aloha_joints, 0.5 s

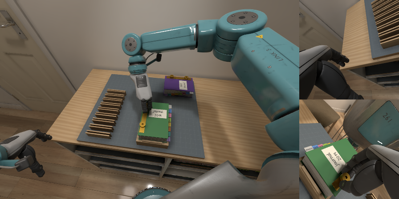R joints 108 26 -107 84 131 -91 -114, 449 -129 119, 1 0 -100, -97 23 -1, 14, tips 15 33 124, 25 61 126, 6 62 125. L joints 25 31 -12 144 27 -114 35, 411 237 102, -8 0 -100, -100 0 8, 96, tips 15 12 123, 21 -106 124, 4 -106 125. Torso joints 220. Base. Head -23 50. Camera 176 -30 508, 59 -25 -77, -39 -92 0
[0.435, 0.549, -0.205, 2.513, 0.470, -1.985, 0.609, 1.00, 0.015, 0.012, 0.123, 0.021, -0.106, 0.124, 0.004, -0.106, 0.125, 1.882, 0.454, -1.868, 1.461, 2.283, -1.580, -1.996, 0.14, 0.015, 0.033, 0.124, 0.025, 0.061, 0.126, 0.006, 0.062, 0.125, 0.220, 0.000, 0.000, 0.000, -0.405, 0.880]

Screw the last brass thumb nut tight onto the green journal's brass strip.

[0.435, 0.549, -0.204, 2.513, 0.471, -1.985, 0.609, 1.00, 0.015, 0.012, 0.123, 0.021, -0.106, 0.124, 0.004, -0.106, 0.125, 1.994, 0.796, -1.996, 1.848, 2.240, -0.887, -1.116, 0.00, 0.017, 0.044, 0.121, 0.023, 0.055, 0.123, 0.006, 0.058, 0.123, 0.219, 0.000, 0.000, 0.000, -0.403, 0.880]
